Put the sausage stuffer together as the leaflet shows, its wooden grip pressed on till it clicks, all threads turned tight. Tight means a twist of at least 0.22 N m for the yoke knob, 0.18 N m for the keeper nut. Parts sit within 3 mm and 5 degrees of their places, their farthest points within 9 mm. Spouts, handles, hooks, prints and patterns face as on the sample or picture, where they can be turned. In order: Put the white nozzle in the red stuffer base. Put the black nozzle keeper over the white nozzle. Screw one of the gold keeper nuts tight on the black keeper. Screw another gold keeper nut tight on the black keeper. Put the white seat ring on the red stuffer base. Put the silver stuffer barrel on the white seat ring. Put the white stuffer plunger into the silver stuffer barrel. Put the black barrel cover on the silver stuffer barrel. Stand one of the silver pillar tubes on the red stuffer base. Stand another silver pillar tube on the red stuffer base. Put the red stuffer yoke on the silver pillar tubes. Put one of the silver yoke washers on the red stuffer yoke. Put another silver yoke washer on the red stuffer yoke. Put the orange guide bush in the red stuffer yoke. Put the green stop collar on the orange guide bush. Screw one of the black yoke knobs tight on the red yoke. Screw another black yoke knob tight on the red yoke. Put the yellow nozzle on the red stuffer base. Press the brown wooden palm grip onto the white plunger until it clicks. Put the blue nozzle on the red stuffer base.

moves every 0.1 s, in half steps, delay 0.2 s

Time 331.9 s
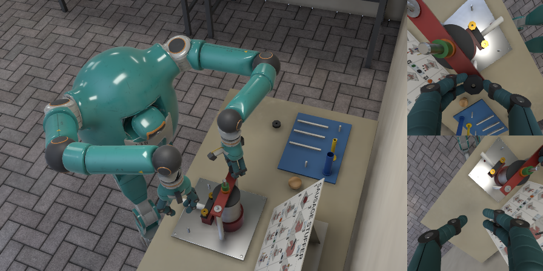C550 R461778415498600501592501538027t500478645i512522647m488521647e390730432 L498809471500600499459500591025t500520645i512479646m488477646e530762538

L503498504500558500500
L501498503502556501500
L501498503502552501500
L501498503500534500500
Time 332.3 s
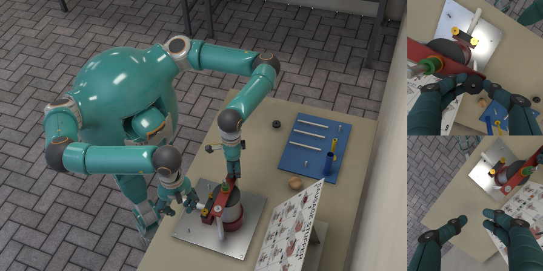C550 R461778415498600501592501538027t500478645i512522647m488521647e390730432 L498809471500600499502501600025t500520645i512479646m488477646e530763538

hold
hold
Lt500485494i500513496m500514496
Lt500495498i500504499m500505499
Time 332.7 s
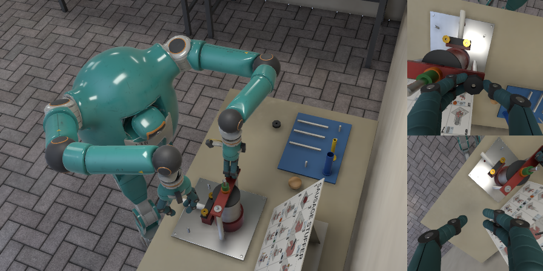C550 R461778415498600501592501538027t500478645i512522647m488521647e390730432 L498809471499600500527501596025t500520645i512479646m488477646e530763538

Lt500501500i500499500m500499500
L501498503501492498500t500502500i500498500m500498500
L499498502501456498500t500503500i500497500m500497500
L499498502500418500500
L499500502500400500500
L497500501500396500500
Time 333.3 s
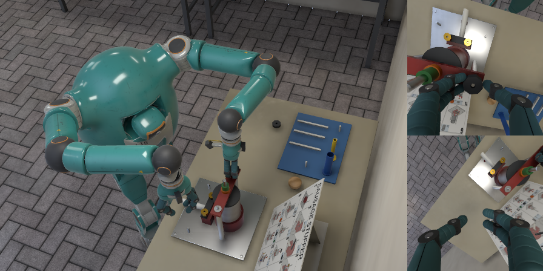C550 R461778415498600501592501538027t500478645i512522647m488521647e390730432 L498809471500600500513500599031t500523645i512476647m488473647e530763538

L496500500500396500500i500501499m500502500e500488500
L496500498500396500500
L498500499500396500500
L498500499500396500500m500502499
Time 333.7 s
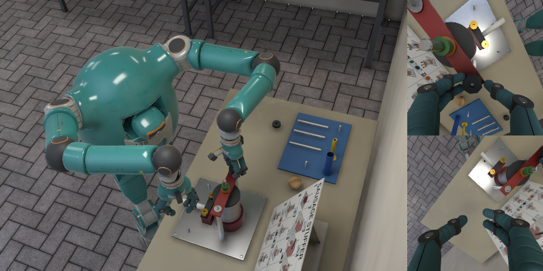C550 R461778415498600501592501538027t500478645i512522647m488521647e390731432 L497809472500600500441500580034t500524645i512474647m488473647e530761538

L500500500500396500500i500501500
L498500499500396500500m500502499
L498500499500396500500i500502500
L498500499500396500500
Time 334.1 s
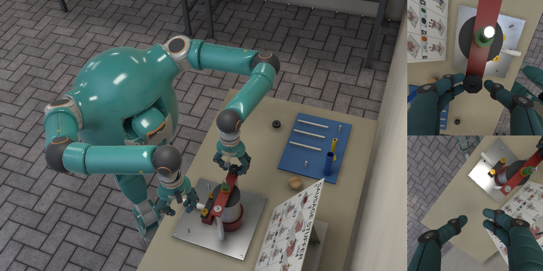C550 R461778415498600501592501538027t500478645i512522647m488521647e390731432 L497809471500600500401500515033t500524645i512474646m488474647e530760537

L499498497498396499500m500500501e499486502
L499500497498396499500t500496500i500501500m500503500
L501500498500396500500i500499500m500504500
L501500498500404500500t500496500m500505500
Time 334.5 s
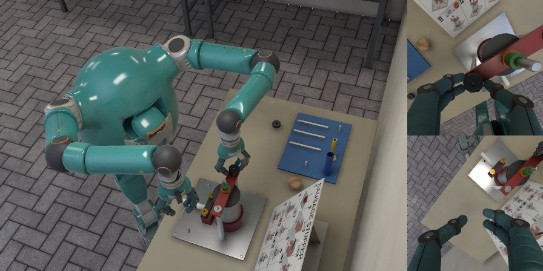C550 R461778415498600501592501538027t500478645i512522647m488521647e390731432 L497809470500600500420500440032t500524645i512475646m488475646e530758537

L501498498500440500500t500501500m500505500
L503498499500478500500m500505500
L502500501t500496499i500503499m500502499
Lt500489497i500507499m500505498
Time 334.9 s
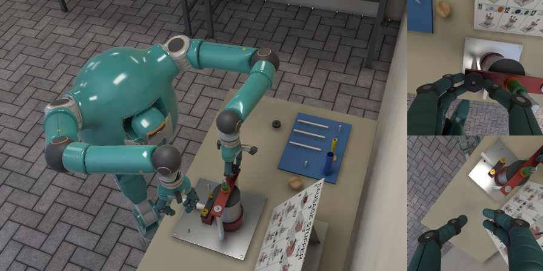C550 R461778415498600501592501538027t500478645i512522647m488521647e390731432 L497809470500600500472500404029t500522645i512474647m488479647e530757537

L501500498500504500500t500488496i500507498m500506497
L500500500500526500500t500488496i500506498m500507497
L499500502500548500500t500487496i500508498m500509497
L499498502500558500500t500486495i500510498m500511497
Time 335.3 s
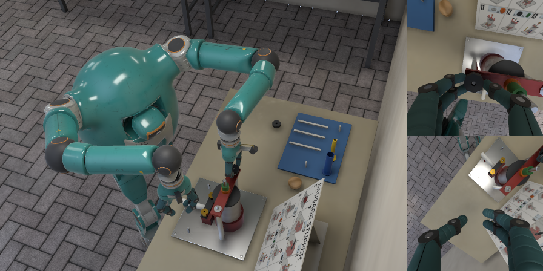C550 R461778415498600501592501538027t500478645i512522647m488521647e390731432 L497809470500600500472500404026t500521645i512476646m488479646e530757537

L499498502500560500500
L499500502500560500500t500486495i500511497
L499500502500560500500
L500500500500560500500
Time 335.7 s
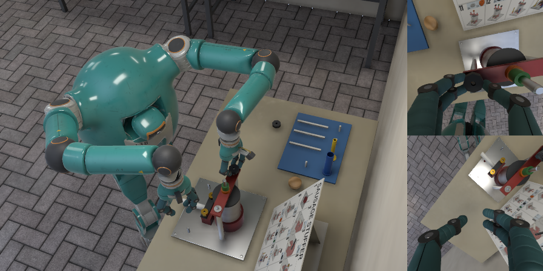C550 R461778415498600501592501538027t500478645i512522647m488521647e390731432 L497809470500600500437500423025t500520645i512476646m488480646e530758537

L500500500500558500500
L499498502500558500500e499496502
L500500500500560500500t500484494i500513497m500513496
L500500500500560500500t500486495i500512497m500512496
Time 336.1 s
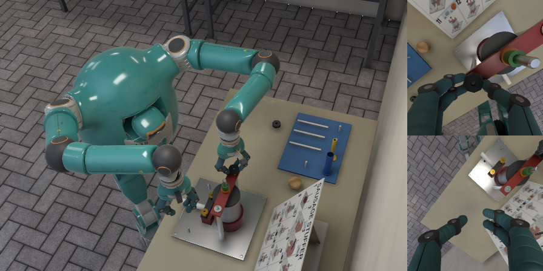C550 R461777416498600501592501538027t500478645i512522647m488521647e390731432 L497809471500600500409500458025t500520645i512476646m488480646e530759537

L498498499500560500500
L498500499499560502500t500483493i500514496m500514495
L498500499499560502500t500481492i500516495m500516494
L498498499500560500500i500517495m500517494
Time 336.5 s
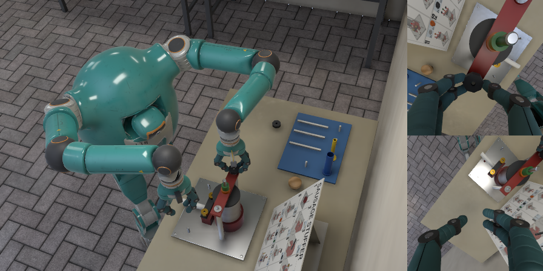C550 R461778416498600501592501538027t500478645i512522647m488521647e390730432 L497809471500600500400500501025t500519645i512476646m488479646e530760538

L498498499502560501500
L498498499502560501500
L496498500500560500500
L496500500499562502500
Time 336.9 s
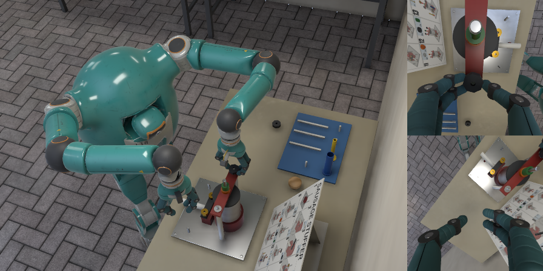C550 R461778415498600501592501538027t500478645i512522647m488521647e390730432 L498809472500600500411500545024t500519645i512476646m488480646e530761538

L496498500499562502500
L496498500500560500500
L496498500502560501500
L496498500502560501500
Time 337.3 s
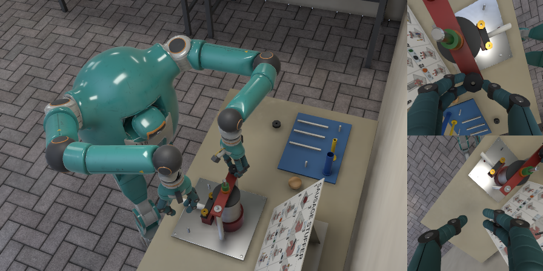C550 R461778415498600501592501538027t500478645i512522647m488521647e390730432 L498809472500600500440500580024t500519645i512476646m488480646e530762538

L496498500500560500500
L496498500500562500500
L495498502502562501500
L495498502502560501500e501496498
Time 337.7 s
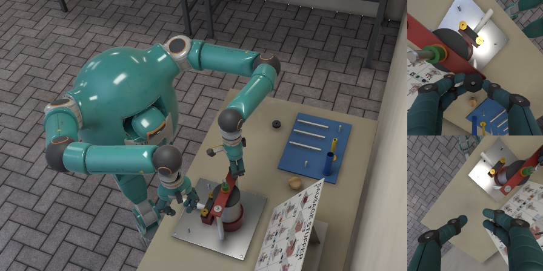C550 R461778415498600501592501538027t500478645i512522647m488521647e390730432 L499809472500600500480500598024t500519645i512476646m488480646e530763538

L493498501502556501500
L493498501502536501500
hold
L492498503499504502500
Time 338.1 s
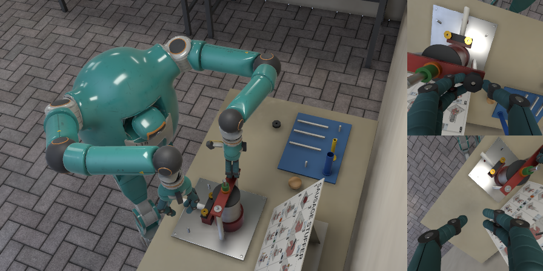C550 R461778415498600501592501538027t500478645i512522647m488521647e390731432 L499809471500600500523500597024t500519645i512476646m488480646e531763538

hold
hold
hold
L497500501500500500500
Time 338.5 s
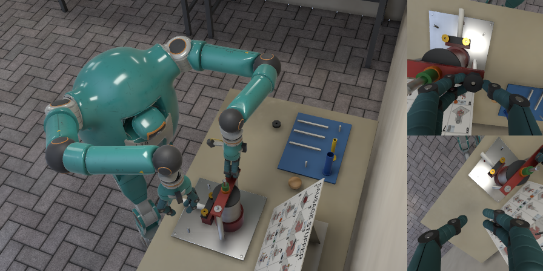C550 R461778415498600501592501538027t500478645i512522647m488521647e390731432 L499809471500600499529501596024t500519645i512476646m488480646e531763538

hold
L497498501
hold
L500500500500500500500
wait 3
L495500502502502501500t500485494i500513496m500512496
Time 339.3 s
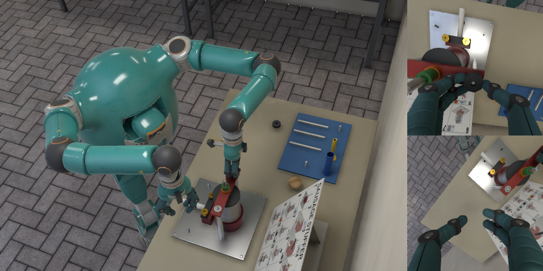C550 R461778415498600501592501538027t500478645i512522647m488521647e390731432 L499809471500600499529501596024t500519645i512476646m488480646e531763538

L492498503t500495498i500505499m500504499
Lt500501500i500499500m500499500
L494498503502496501500t500502500i500498500m500498500
L491498504502458501500t500503500i500497500m500497500
L492500503500418500500i500497500
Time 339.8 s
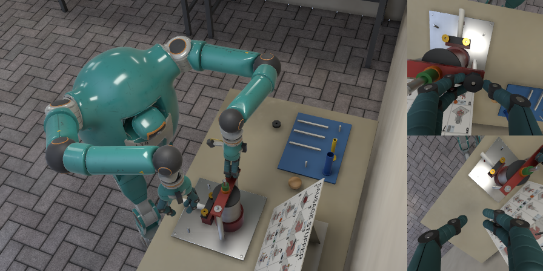C550 R461778415498600501592501538027t500478645i512522647m488521647e390731432 L499809471500600499529501596026t500521645i512475646m488479647e531763538

L495500502500400500500i500499500
L499500502500396500500i500502500m500501499
L499500502500396500500i500503500
L497500501500396500500m500503499
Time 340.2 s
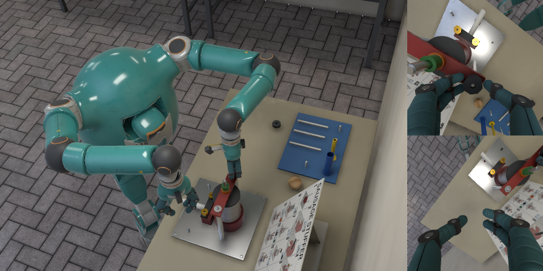C550 R461778415498600501592501538027t500478645i512522647m488521647e390731432 L497809471499600500479500598034t500523645i512472646m488473647e531762538

L498500499500396500500
L498500499500396500500i500502500m500503499e498488499
L498500499500396500500m500504499
L498500499500396500500t500496500i500501500m500501500
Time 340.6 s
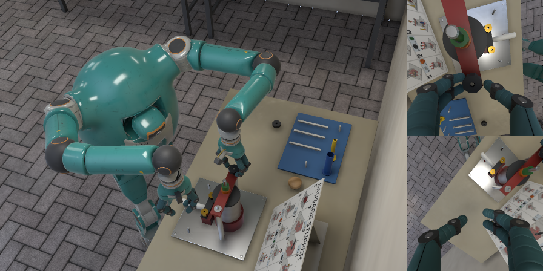C550 R461778415498600501592501538027t500478645i512522647m488521647e390731432 L497809471500600500416500554033t500524645i512474647m488474646e530761538

L498500499500396500500m500499501
L499500497500402500500t500496501m500498501
L499500497500440500500t500497499i500505499m500503500
L498500499500478500500t500491496i500511497m500509498
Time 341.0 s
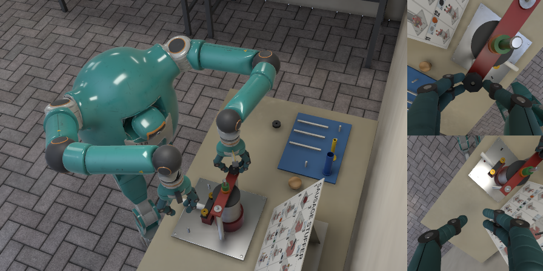C550 R461778415498600501592501538027t500478645i512522647m488521647e390731432 L497809471500600500402500479030t500521645i512473647m488475646e530760538

L500500500t500489495i500512497m500510497
Lt500493497i500509497m500505498
Lt500491497i500511497m500505498
L500498500500510500500t500488495i500513496m500507498
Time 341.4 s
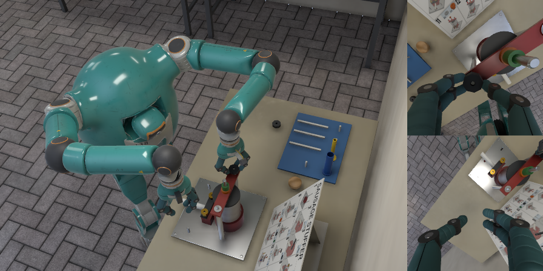C550 R461778415498600501592501538027t500478645i512522647m488521647e390731432 L497809471500600500412500453025t500519645i512475647m488479646e530759537

L500498500500532500500
L499498502500548500500t500486495i500515496m500509498
L499498502500556500500t500484493i500517495m500510497
L500498500500552500500t500482492i500519494m500511496
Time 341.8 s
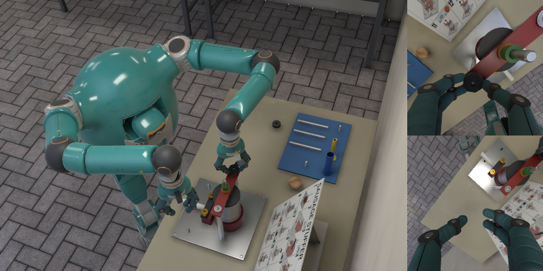C550 R461778415498600501592501538027t500478645i512522647m488521647e390731432 L497809471500600500405500467025t500519645i512475646m488479646e530760537

L498498499500538500500t500481492i500520494m500512496
L498498499499526502500e501494503
L498498499499522502500
L498500499500496500500
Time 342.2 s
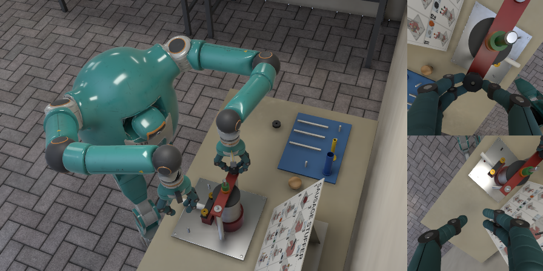C550 R461777416498600501592501538027t500478645i512522647m488521647e390731432 L497809471500600500400500499024t500518644i512475647m488480646e530760537

hold
hold
hold
hold
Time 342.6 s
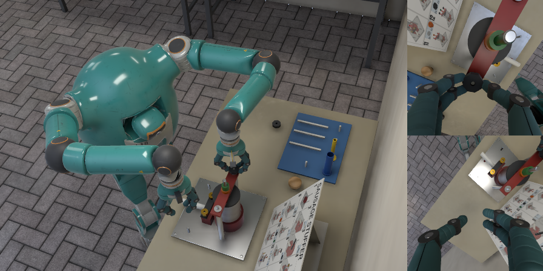C550 R461778415498600501592501538027t500478645i512522647m488521647e390731432 L497809471500600500400500499024t500518644i512475646m488480646e530760538

R485500508 Lt500486494i500515495m500509497
R468500517 L498500499500502500500t500495498i500505499m500503499
R456500524 Lt500501500i500499500m500499500
R451500529 L500496500500500500500t500502500i500498500m500498500
R457500525 L500472500t500503500i500497500m500497500
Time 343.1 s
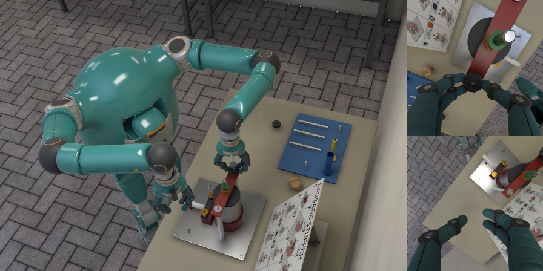C550 R456778418498600501592501538027t500478645i512522647m488521647e386730431 L497809471500600500400500500026t500519645i512474647m488479646e530760538

R468500517 L502448501500496500500t500501500i500501500m500500499
R484500510 L509448518500480500500t500507500i500496500m500496500
R495500504 L519464537500462500500t500507501i500498500m500495501
L527486552500448500500t500507501i500499500
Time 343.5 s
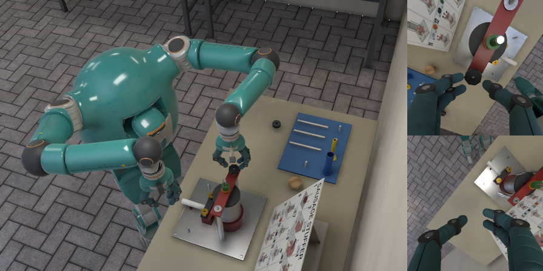C550 R448778423499600501592501538027t500478645i512522647m488521647e375729429 L497802472500600500400500497030t500522645i512472647m488477645e530757538

L532502560500438500500i500501500
L533508562502436501500
L531508561502436501500m500499500
L530508563500434500500
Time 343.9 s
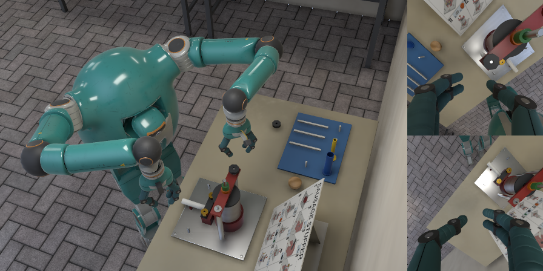C550 R448778423498600501592501538027t500478645i512522647m488521647e375729429 L504800483500600500410500457041t500529646i512470647m488472647e533754549

L530508563500434500500
L532508564500434500500
L533508562500436500500
L533508562500436500500
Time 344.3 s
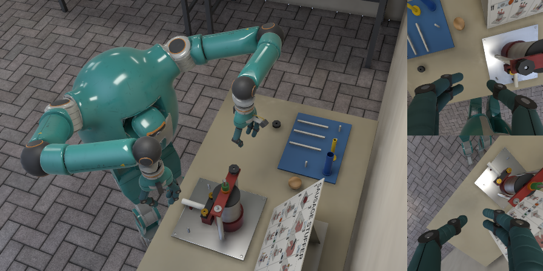C550 R448778423498600501592501538027t500478645i512522647m488521647e375729429 L510801497500600500441500419041t500530646i512471647m488471647e536753565

L531510561502434501500
L528516558502434501500
L529522556500436500500
L528530553500436500500
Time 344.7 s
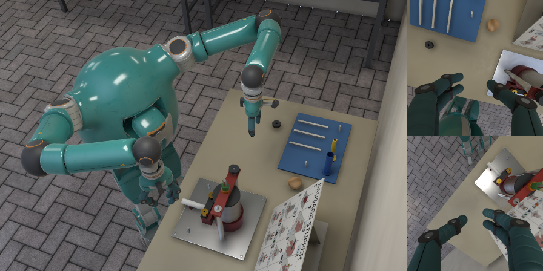C550 R448778423498600501592501538027t500478645i512522647m488521647e375729429 L518804511500600500487500401041t500530646i512471647m488471647e535751581

L527536552500434500500
L524542549500436500500
L525546547500436500500
L523548546500436500500
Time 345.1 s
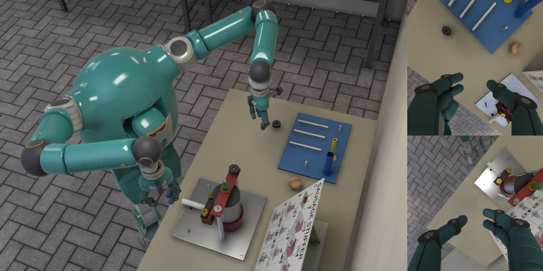C550 R448778423498600501592501538027t500478645i512522647m488521647e375729429 L524811522500600500536500407041t500530646i512471647m488471647e532750595

L523546546500434500500
L523546546500434500500
L525546547501436498500
L524548549500436500500
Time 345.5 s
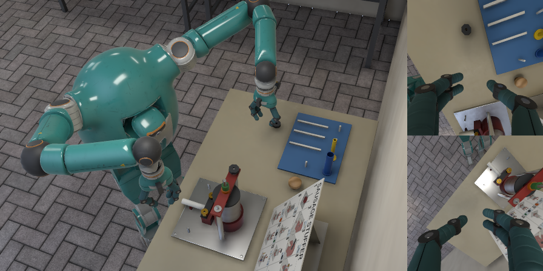C550 R448778423498600501592501538027t500478645i512522647m488521647e375729429 L529821532499600499577500436041t500530646i512471647m488471647e527749605

L523548546500436500500
L523546546500434500500
L523546546500434500500
L525546547500436500500
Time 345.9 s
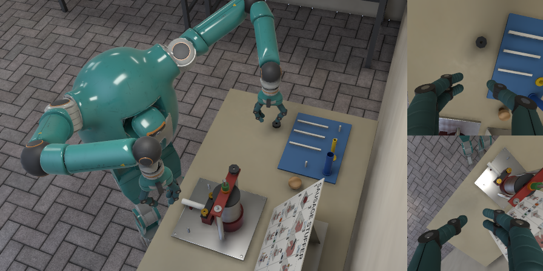C550 R448778423498600501592501538027t500478645i512522647m488521647e375729429 L534832542500600500598500480041t500530646i512471647m488471647e523748612

L525548547500436500500
L523546546501436498500
L521546545501438498500
L519538537500448500500
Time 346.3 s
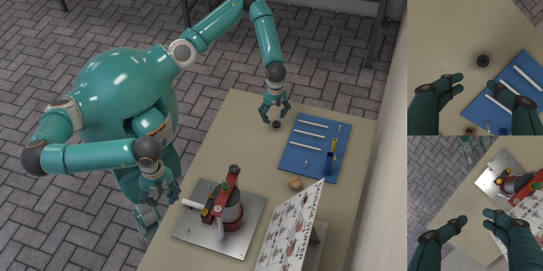C550 R448778423498600501592501538027t500478645i512522647m488521647e375729429 L540842553500600500596501529041t500530646i512471647m488471647e521747615

L515526528500462500500
L508514515500480500500
hold
hold
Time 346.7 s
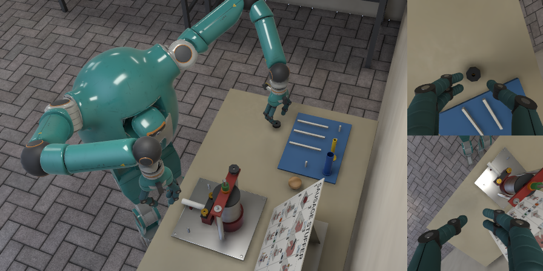C550 R448778423498600501592501538027t500478645i512522647m488521647e375729429 L543850560500600500580500560041t500530646i512471647m488471647e520747616

hold
L496522498
L496544495
L497548496
L498538499t500495500i500505500m500504500
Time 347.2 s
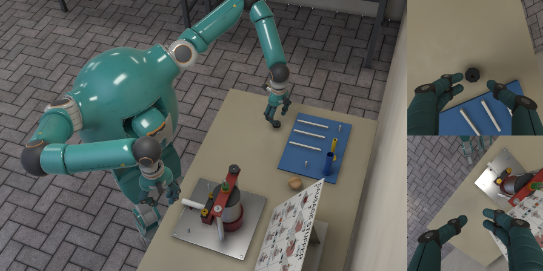C550 R448777423498600501592501538027t500478645i512522647m488521647e375729429 L543851560500600500579500561041t500530646i512471647m488471647e521748615

L497522501m500505500
Lt500495500i500505500m500505500
Lt500495500i500505500m500505500
Lt500495500i500505500m500505500
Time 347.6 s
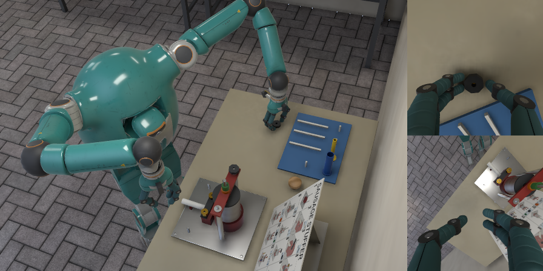C550 R448778423498600501592501538027t500478645i512522647m488521647e375729429 L543860559499600500580501561035t500526646i512474647m488474647e524752613

Lt500499500i500505500m500501500
Lt500496499i500502499m500503499
Lt500489497i500507498m500508498
Lt500483493i500511496m500512496
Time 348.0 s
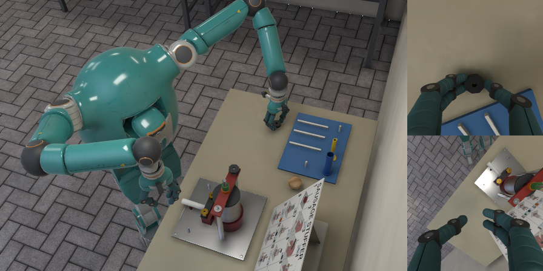C550 R448778423498600501592501538027t500478645i512522647m488521647e375729429 L543860559500600500580500561029t500524646i512478647m488477647e524752613

Lt500482493i500513496m500514496
Lt500482493i500514495m500515495
hold
hold
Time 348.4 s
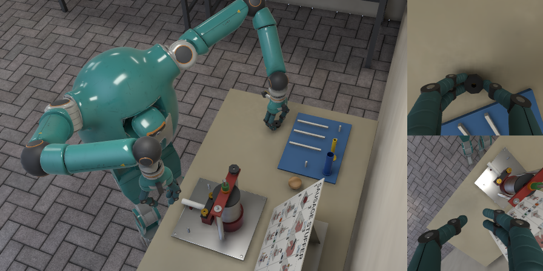C550 R448778423498600501592501538027t500478645i512522647m488521647e375729429 L543860559500600500580500561026t500521645i512479647m488477647e524752613

L499474497
L496444491
L487422473500498500500
L480412456500496500500
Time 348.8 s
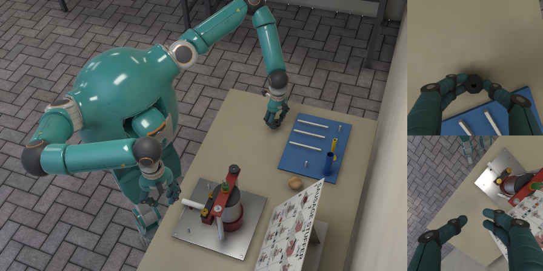C550 R448778423498600501592501538027t500478645i512522647m488521647e375729429 L543856559500600500579500561025t500521645i512479646m488477647e523751613

L476408447500496500500
L475408444499496502500
L475406444499494502500
L474408446
